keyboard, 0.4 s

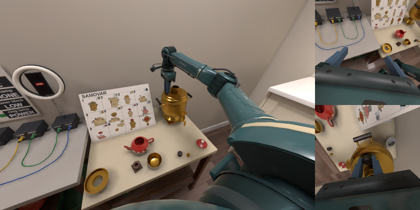R 58 307 585, 0 100 0, -30 0 95, 25. L -492 254 21, 11 70 71, 99 0 -16, 110. Base. Camera 570, 0 58 81, 100 0 0

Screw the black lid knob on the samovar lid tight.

R> w1 e48 x6
